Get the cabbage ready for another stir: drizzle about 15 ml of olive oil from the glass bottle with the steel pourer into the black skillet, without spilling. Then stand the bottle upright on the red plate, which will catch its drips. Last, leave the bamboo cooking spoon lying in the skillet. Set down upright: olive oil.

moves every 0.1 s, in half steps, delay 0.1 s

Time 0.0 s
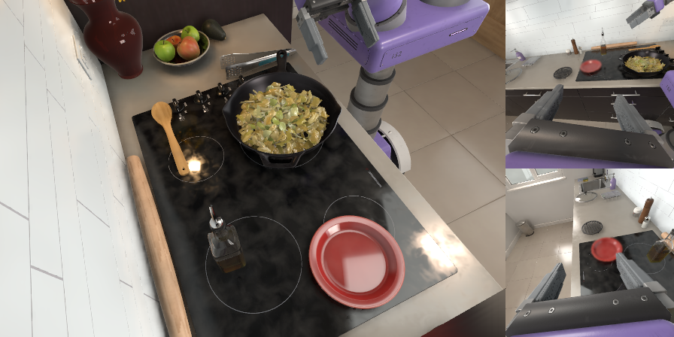C556 R538588369534551421408499460094e551505457 L661587383425538447457533584094e686518469

hold
R498500499
R493500496
R484502488
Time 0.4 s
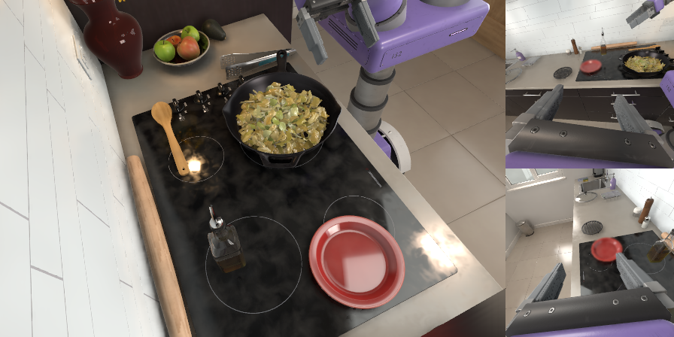C556 R537588369534551421408499460094e551505457 L661587383425538447457533584094e686518469

R474502478500502500500
R463502469
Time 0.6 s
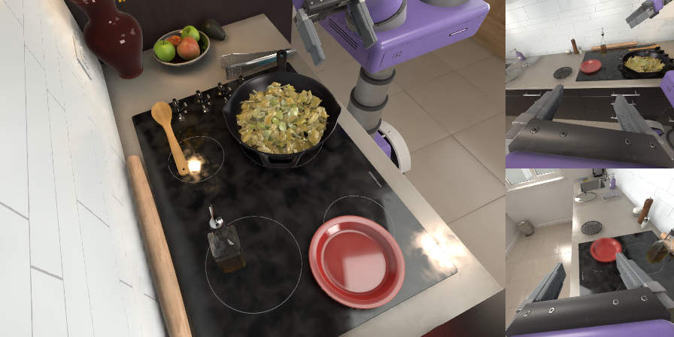C556 R536588367534551421408499460094e550505455 L661587383425538447457533584094e686518469

R454506461500504500500
R445510455
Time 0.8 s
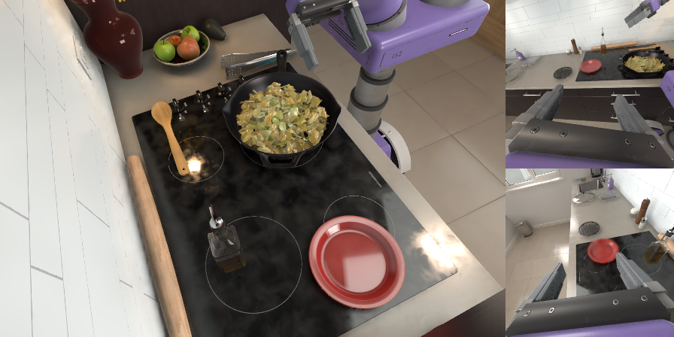C556 R532588364533551421408499461094e547506452 L661587383425538447457533584094e686518469

R438514448500504500500
R432520442497504501500
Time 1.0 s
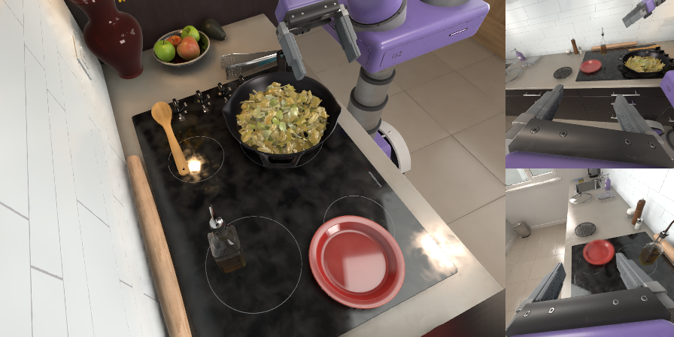C556 R526589359532551421407499462094e542507447 L661587383425538447457533584094e686518469

R427526439497504501500
R424532437497504501500
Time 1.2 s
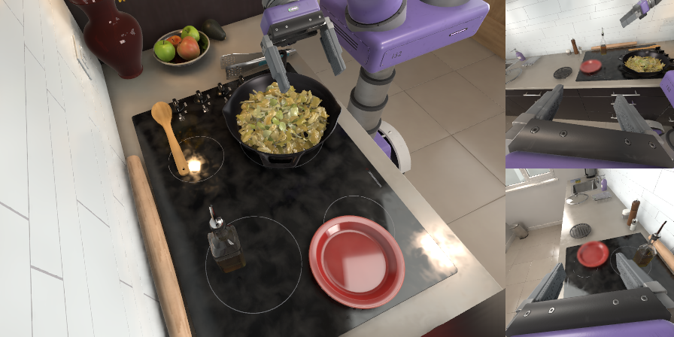C556 R519592353531551420407499463094e537510440 L661587383425538447457533584094e686518469

R422540436498506499500
R422548436498506499500e441554436
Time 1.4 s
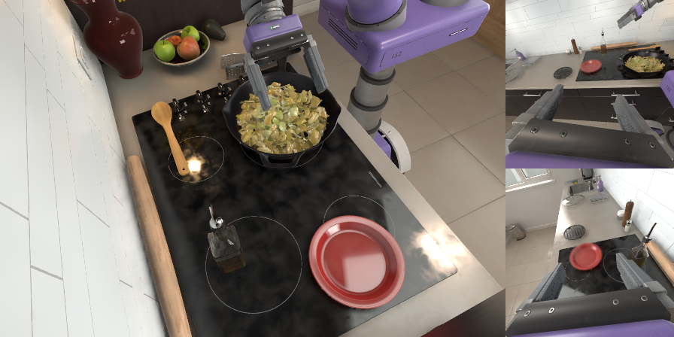C556 R511595346531550419407499464094e531514432 L661587383425538447457533584094e686518469

R426554438497504501500
R426560441496504500500
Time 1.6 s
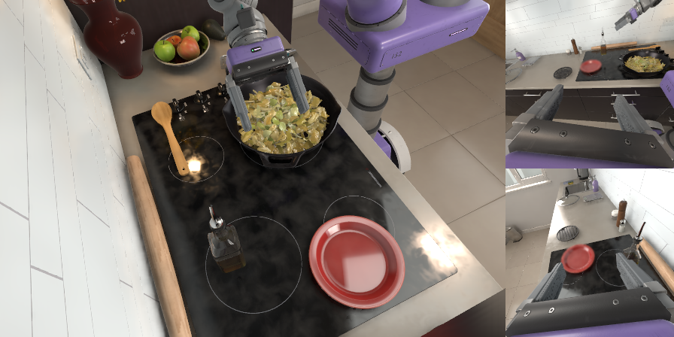C556 R503600338530550419406499466094e525520424 L661587383425538447457533584094e686518469

R431566444496504500500
R437572450496506500500
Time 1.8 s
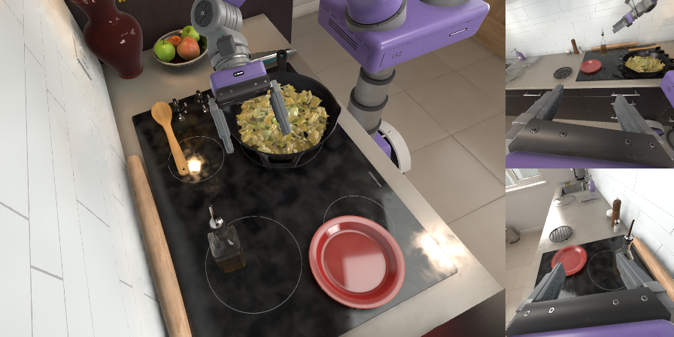C556 R495607331529549418406499466094e519527417 L661587383425538447457533584094e686518469

R445572455
R451572461496504500500
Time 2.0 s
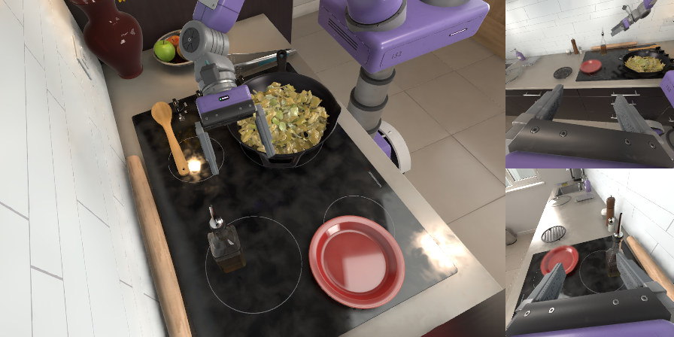C556 R488615326528548417405499468094e513536411 L661587383425538447457533584094e686518469

R457570467496504500500
R462566473497504498500
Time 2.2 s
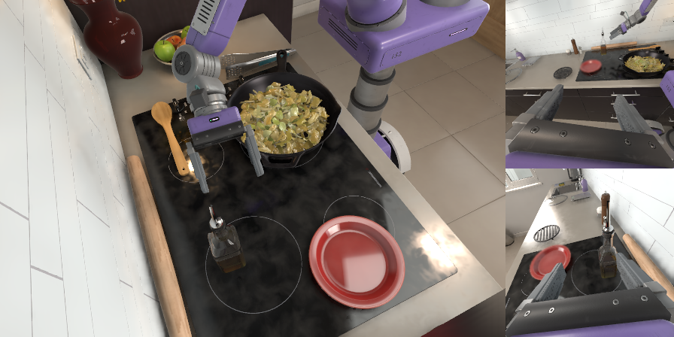C556 R483623321527546416405499469094e509545407 L661587383425538447457533584094e686518469

R471560479497504498500
R478554483496504500500
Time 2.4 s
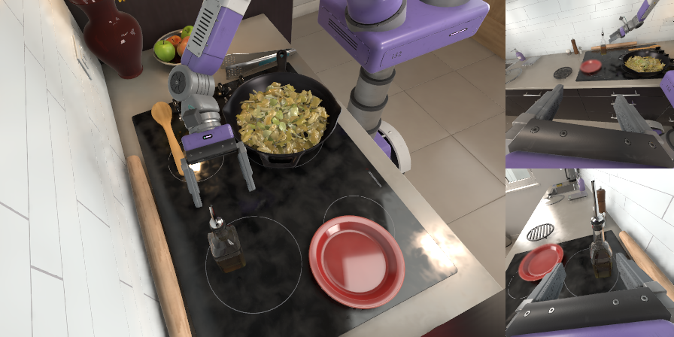C556 R479630318527545415405500470094e506554404 L661587383425538447457533584094e686518469

R481546488496502500500
R485538493
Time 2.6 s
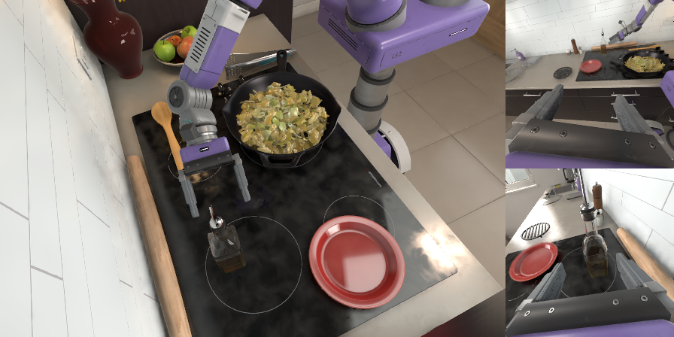C556 R476636316526544414404500471094e504561402 L661587383425538447457533584094e686518469

R489528495498502499500
R495516497
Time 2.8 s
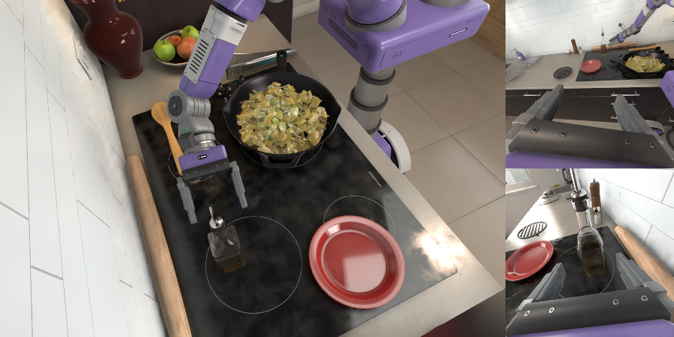C556 R475641315527543414404500471094e503566402 L661587383425538447457533584094e686518469

R498508499
hold
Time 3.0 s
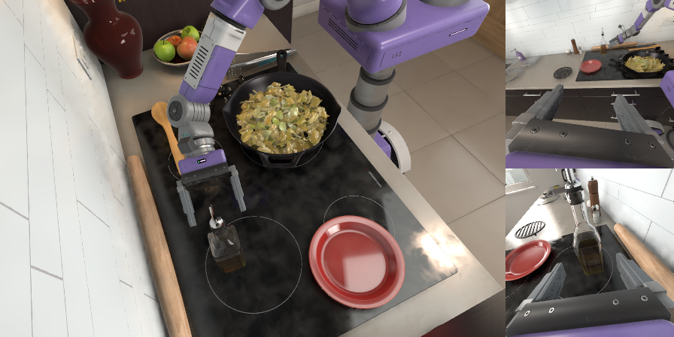C556 R474643315526542413404500471094e502569402 L661587383425538447457533584094e686518469

hold
R503504492
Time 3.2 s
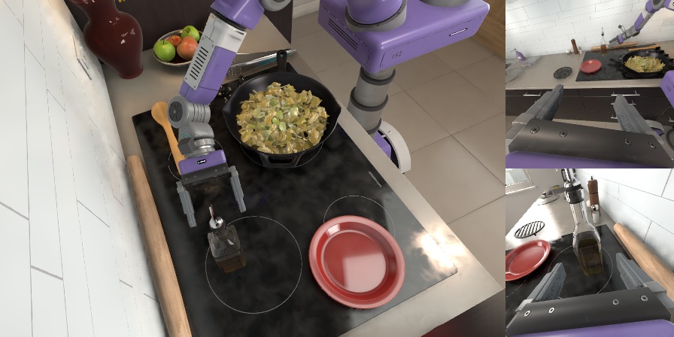C556 R474643315526542413404500471094e502569401 L661587383425538447457533584094e686518469

R505508482500500500496
R511514469
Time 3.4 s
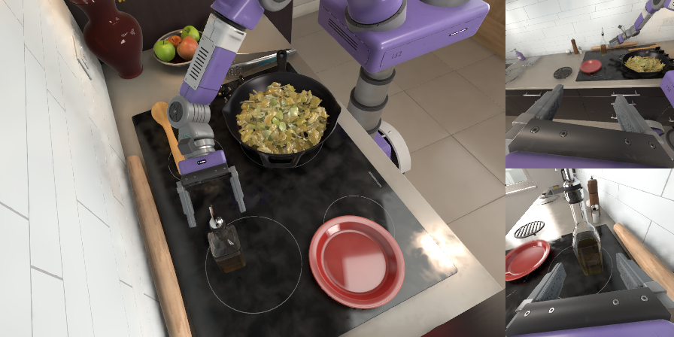C556 R474643314526542413404500471094e502569401 L661587383425538447457533584094e686518469

R513520458500500500494
R514522452
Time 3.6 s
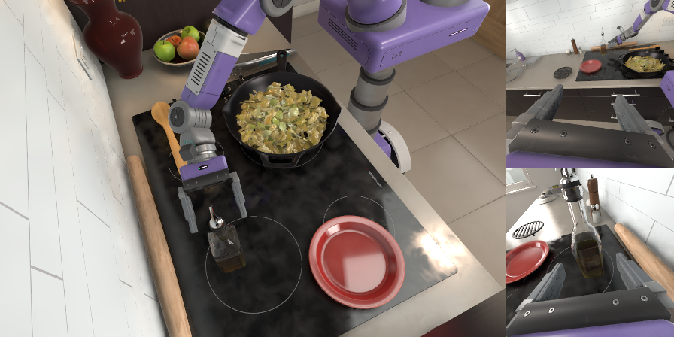C556 R475645311526542413404500471094e503572400 L661587383425538447457533584094e686518469

R514522449500500500497
R514522452
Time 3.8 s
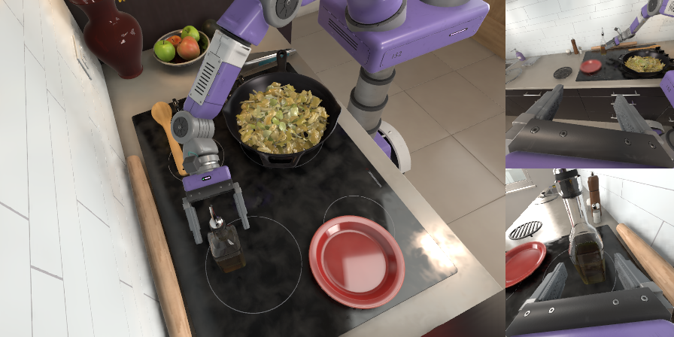C556 R477647306526542413404500471088e504576397 L661587383425538447457533584094e686518469

R514522457
R510516466
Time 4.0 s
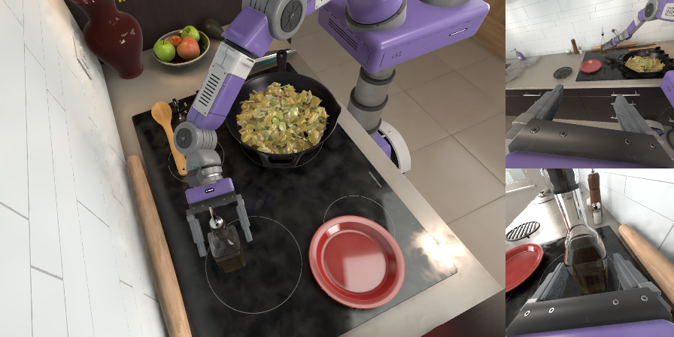C556 R478650300527542413404500471085e506582395 L661587383425538447457533584094e686518469

R505510477499500502500
hold
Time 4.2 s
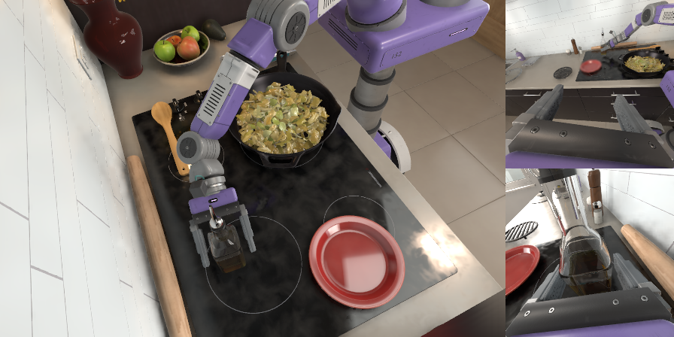C556 R480651296526542413404500471085e508587393 L661587383425538447457533584094e686518469

R501500498500500500500
R500500500
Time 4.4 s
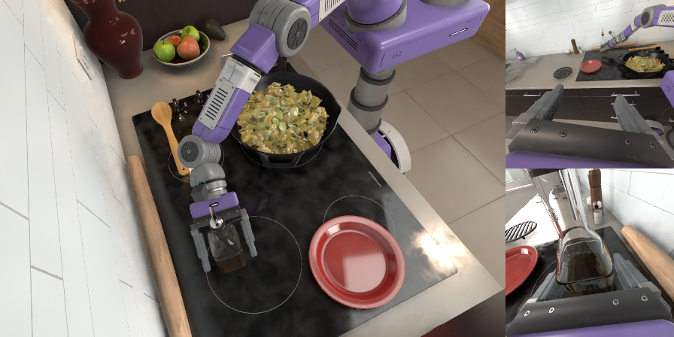C556 R480652295526542413404500471085e508588393 L661587383425538447457533584094e686518469

hold
hold
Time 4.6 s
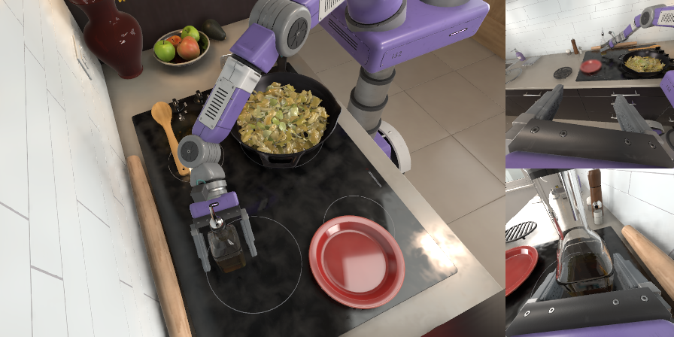C556 R480652295526542413404500471085e508588393 L661587383425538447457533584094e686518469

R500500500500500500460
R500500500500500500460
R500500500500500500460
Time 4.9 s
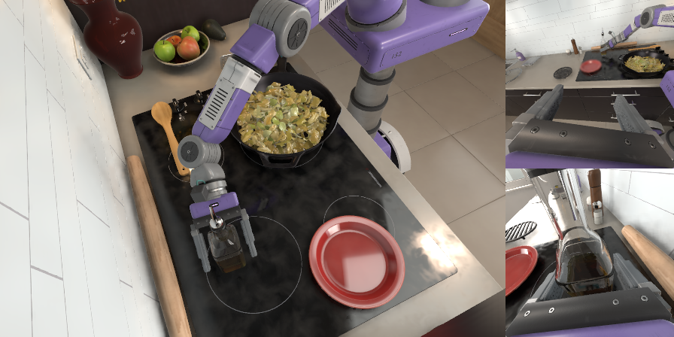C556 R480652295526542413404500471085e508588393 L661587383425538447457533584094e686518469

hold
R500500500500500500460
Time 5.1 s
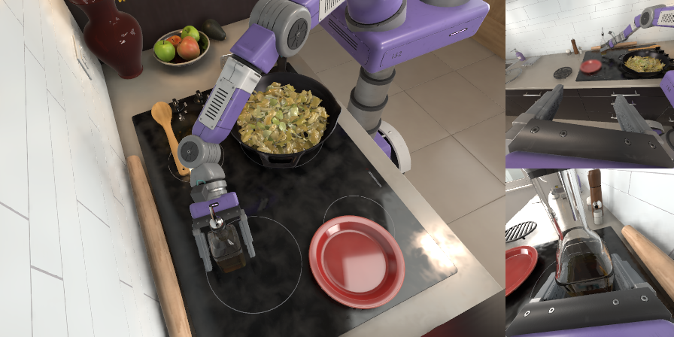C556 R480652295526542413404500471071e508588393 L661587383425538447457533584094e686518469

R500500500500500500490
R500498500500500500490
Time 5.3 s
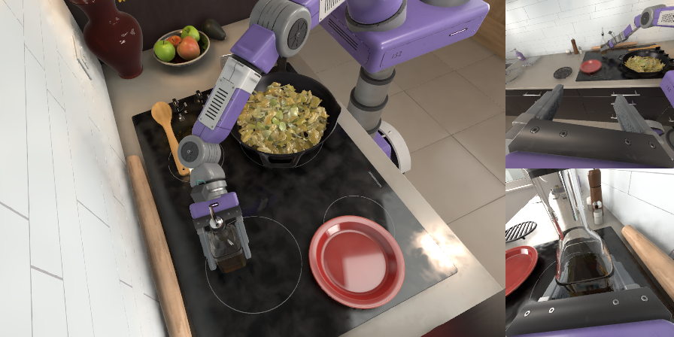C556 R480652295526542413404500471061e508588393 L661587383425538447457533584094e686518469

R500490500500500500490
R499474502
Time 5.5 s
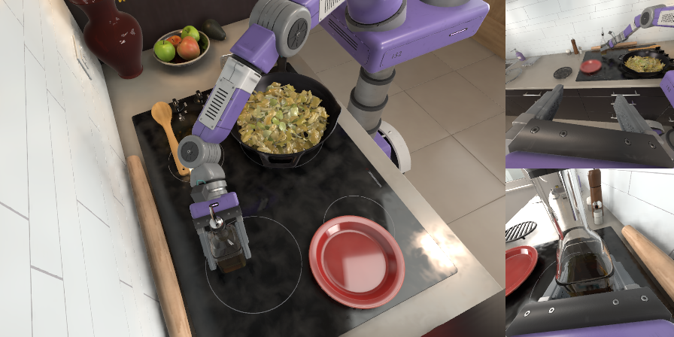C556 R480652295526542413404500471061e508588393 L661587383425538447457533584094e686518469

R499448502
R501430506
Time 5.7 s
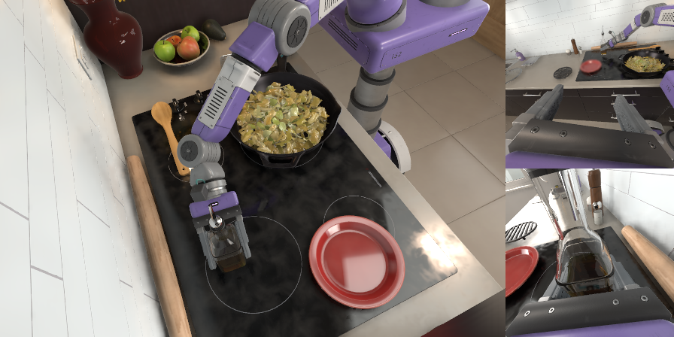C556 R480650295526543413404500471061e508586393 L661588382425538447457533584094e686518469

R500424519
R498432529
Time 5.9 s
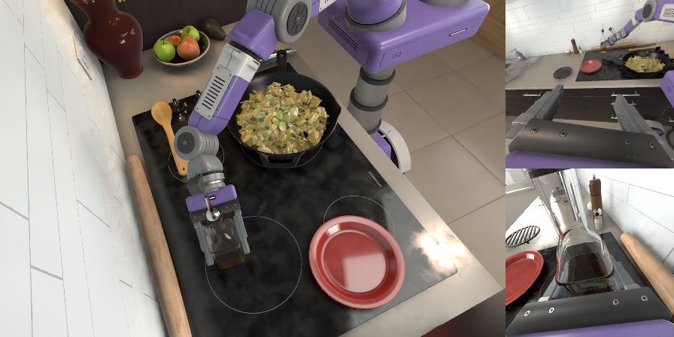C556 R480643295526542413404500471061e508579393 L661587382425538447457533584094e686518469

R496452528
R497472519
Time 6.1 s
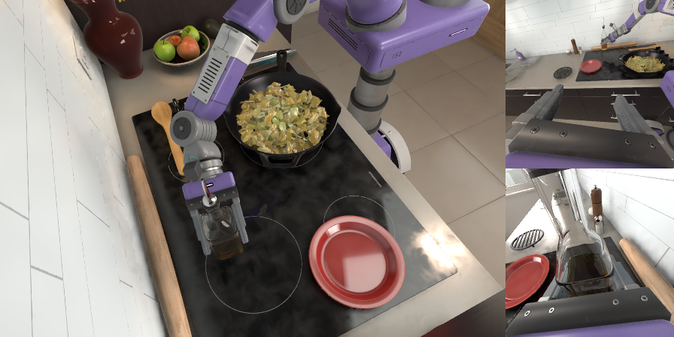C556 R480636298526542413404500471061e507570395 L661587382425538447457533584094e686518469

R499486509
hold
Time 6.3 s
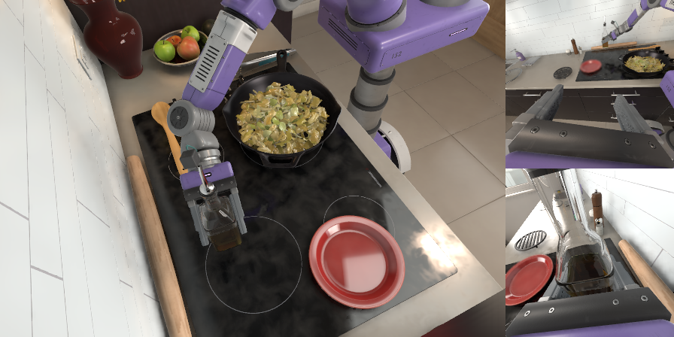C556 R479633301526542413404500471061e507566397 L661587383425538447457533584094e686518469

hold
R501496510498498503500
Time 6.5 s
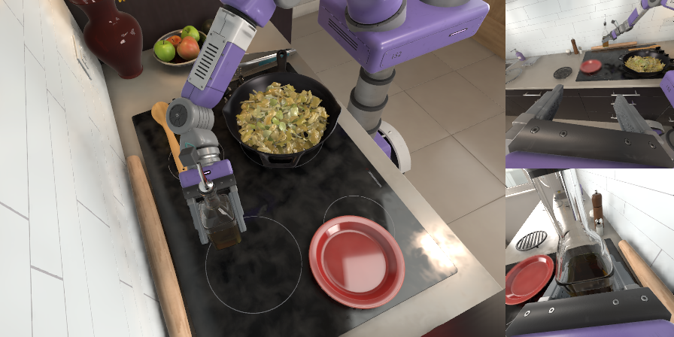C556 R479632301526542413404500471061e507566397 L661587382425538447457533584094e686518469

R499496521495498511500
R496494533493496519500
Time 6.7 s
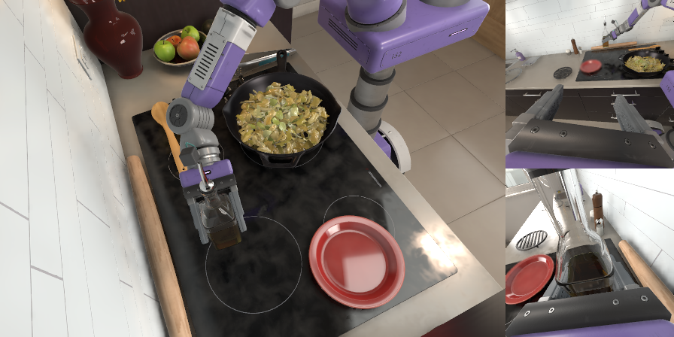C556 R479632302527542413405499470061e507565397 L661587382425538447457533584094e686518469

R495492544491492525500
R494492553488492530500
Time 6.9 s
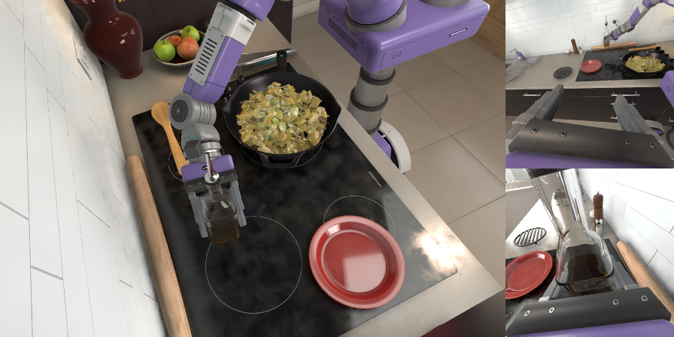C556 R479632305525541412405491469061e506562399 L661587382425538447457533584094e686518469

R495492556487492532500
R497492557487490532500
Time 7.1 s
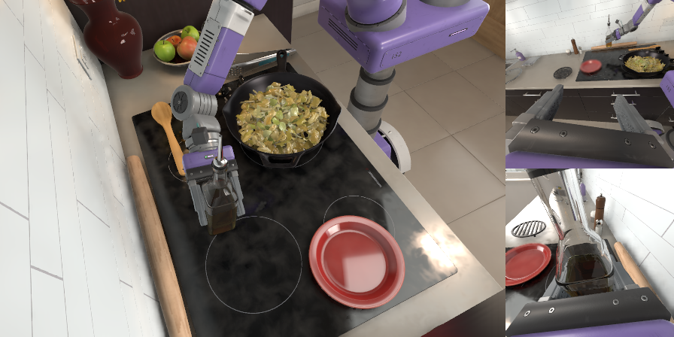C556 R478631311522540411408479467061e505558402 L661587382425538447457533584094e686518469

R497492557487490535500
R497492557487490535500
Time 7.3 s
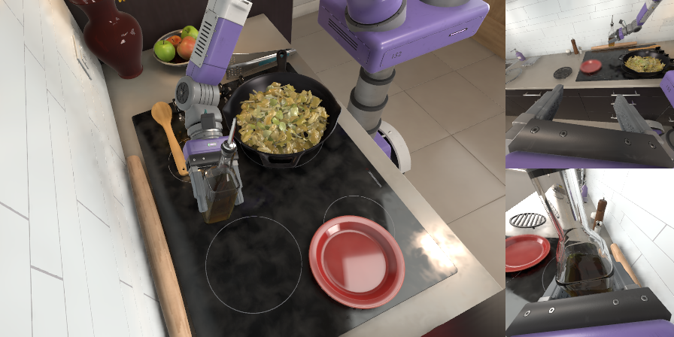C556 R477631317521538410412466466061e504555406 L661587382425538447457533584094e686518469

R498492556487490532500
R496494554487490532500e496486517
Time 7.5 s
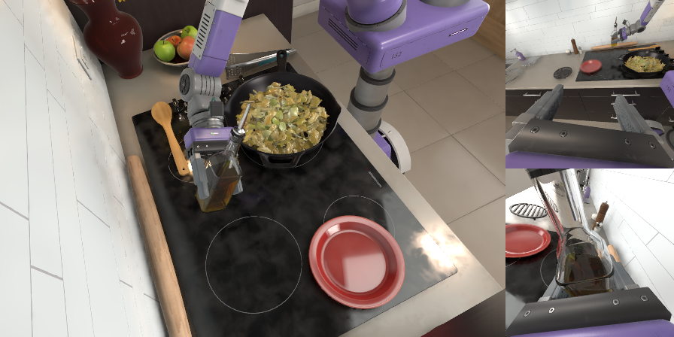C556 R477630323519536409419453465061e503552409 L661587382425538447457533584094e686518469

R495492556486492534500
R497492557487492535500
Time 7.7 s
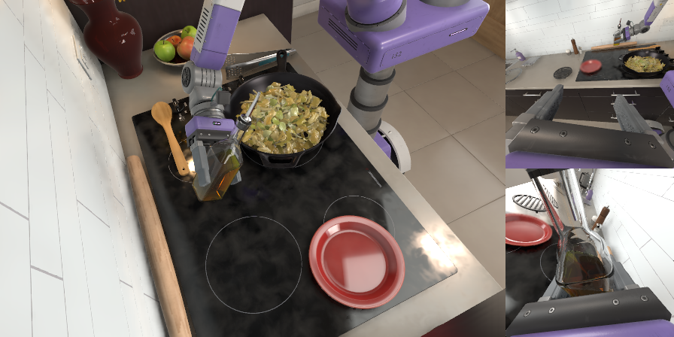C556 R476629329518533407427442465061e503551411 L661587383425538447457533584094e686518469

R497494557488490533500
R495492556487490532500
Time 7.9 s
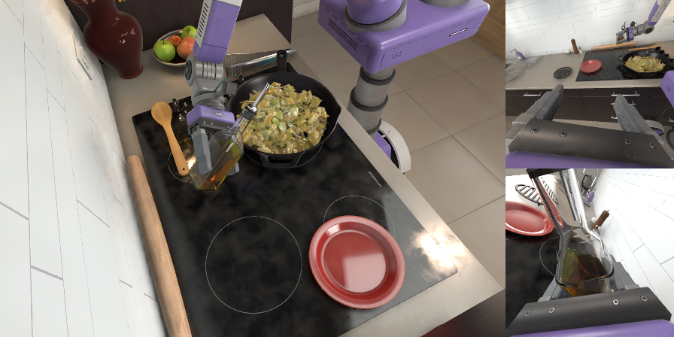C556 R476629335516530406436431467061e502549413 L661587382425538447457533584094e686518469

R495492556486492534500
R497492557487492535500
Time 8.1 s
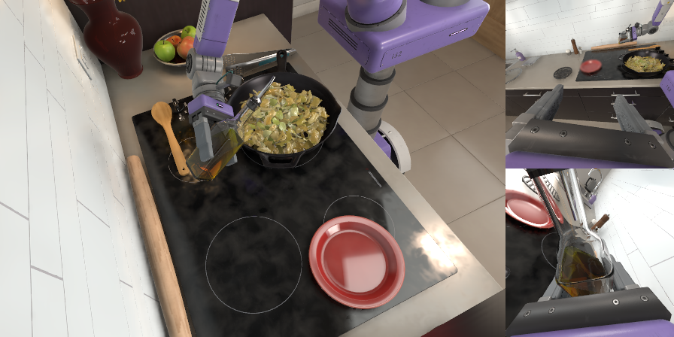C556 R475628342516528405446422468061e501549416 L661587383425538447457533584094e686518469

R498492556488490533500
R499492554488490530500
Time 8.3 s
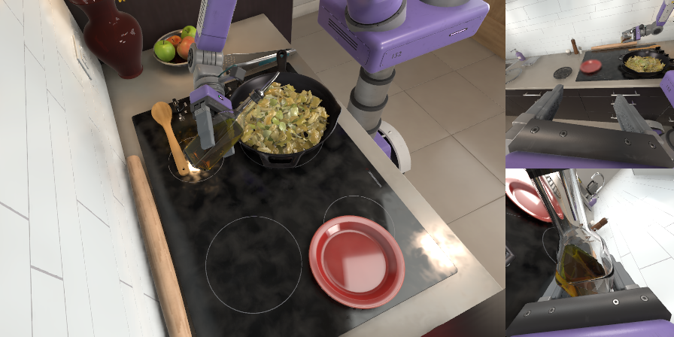C556 R474627348515525404458414471061e500548418 L661587382425538447457533584094e686518469

R497494548489492528500
R498496537491494521500
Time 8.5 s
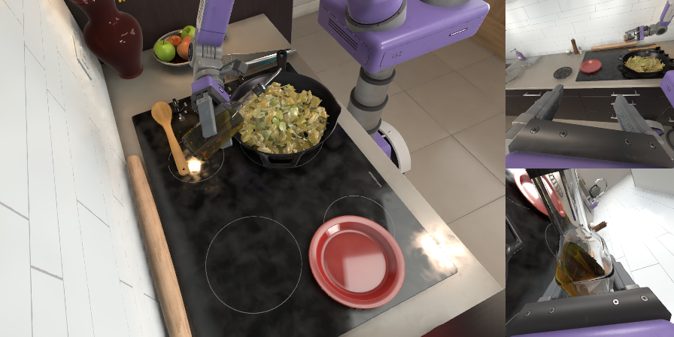C556 R474627354516522404470408474061e499548420 L661587383425538447457533584094e686518469

R499496523494496513500
hold
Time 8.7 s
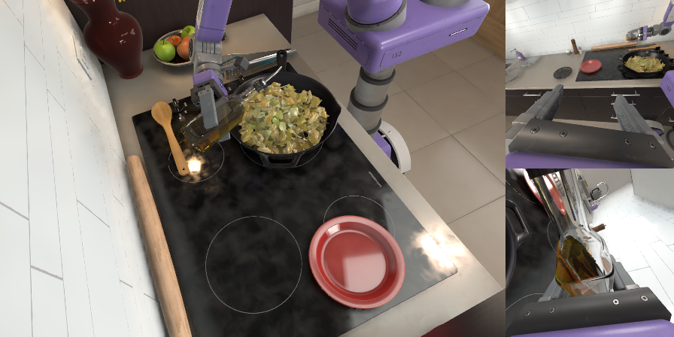C556 R473626358517520403479405477061e498548422 L661587383425538447457533584094e686518469

R501498503
R502498501500500500500
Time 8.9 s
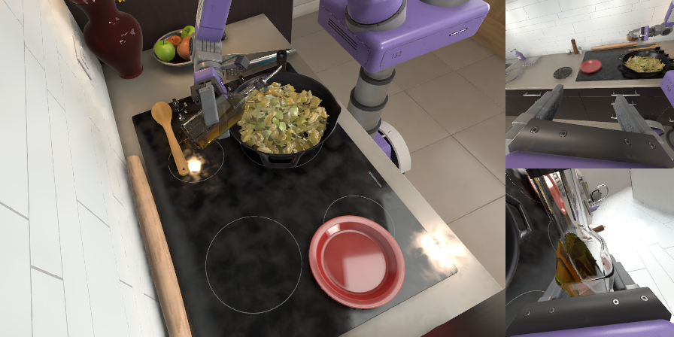C556 R474626359517519403481404478061e498548422 L661587383425538447457533584094e686518469

hold
R500498500
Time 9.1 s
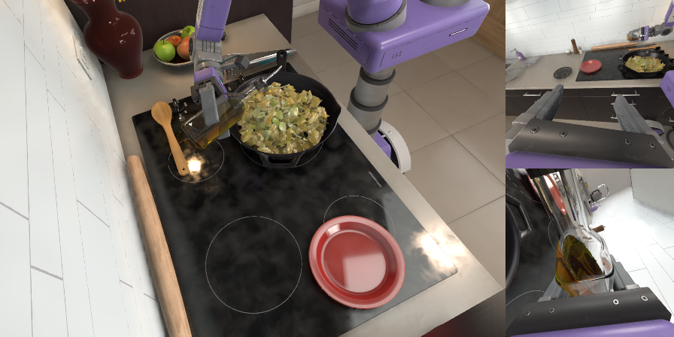C556 R474626359517519403481404478061e498548422 L661587382425538447457533584094e686518469

R500498500497500505500
R499496502494500510500
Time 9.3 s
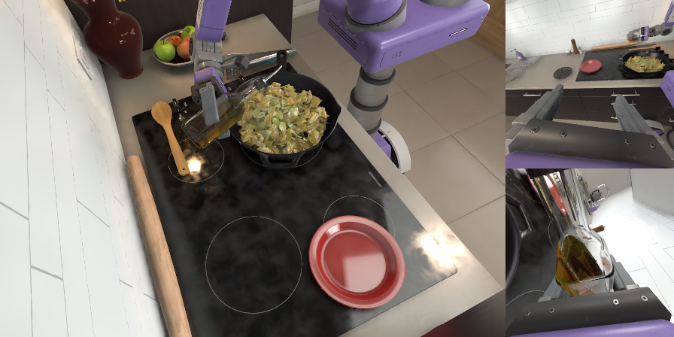C556 R474626359517519403481404478061e498548422 L661587383425538447457533584094e686518469

R499492502489500517500
R499490502485500524500
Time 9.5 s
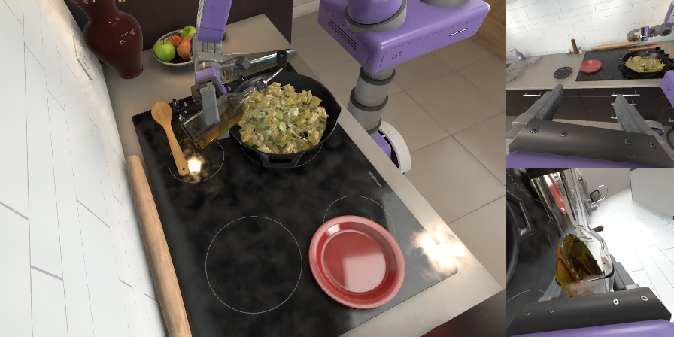C556 R473626359516517403485403480061e498549422 L661587382425538447457533584094e686518469

R499488502483500527500
R501488503482500529500
